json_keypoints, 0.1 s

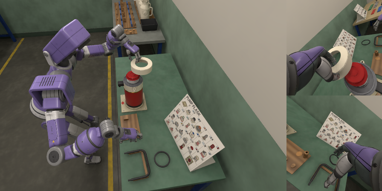R 450 -371 230, 0 1 -100, 98 18 0, 96, tips 15 -9 124, 24 103 125, 6 103 126, -10 40 66. L 511 137 417, 11 -6 -99, -83 55 -12, 26, tips 14 -24 124, 23 -65 125, 6 -65 126, -10 -43 55. Base. Camera 480 -826 1122, 7 66 -75, 100 -10 0
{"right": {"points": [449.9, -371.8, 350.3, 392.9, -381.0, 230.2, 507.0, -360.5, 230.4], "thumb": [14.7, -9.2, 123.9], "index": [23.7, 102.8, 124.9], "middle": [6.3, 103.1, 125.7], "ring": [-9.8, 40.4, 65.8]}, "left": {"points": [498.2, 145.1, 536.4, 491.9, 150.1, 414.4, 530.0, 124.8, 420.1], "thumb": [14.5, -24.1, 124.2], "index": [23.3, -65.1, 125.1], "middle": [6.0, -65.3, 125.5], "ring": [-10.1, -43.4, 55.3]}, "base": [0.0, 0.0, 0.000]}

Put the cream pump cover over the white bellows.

{"right": {"points": [449.9, -371.1, 350.6, 392.9, -380.2, 230.4, 507.1, -359.7, 230.7], "thumb": [14.8, -9.4, 124.3], "middle": [6.3, 102.9, 125.7], "ring": [-9.9, 40.8, 65.4]}, "left": {"points": [498.2, 146.2, 536.4, 498.1, 147.0, 415.4, 523.9, 129.9, 419.3], "thumb": [15.1, -38.2, 121.1], "index": [22.7, -59.1, 123.5], "middle": [6.0, -57.8, 122.5], "ring": [-10.0, -43.4, 55.3]}, "base": [-2.8, -16.8, 0.026]}
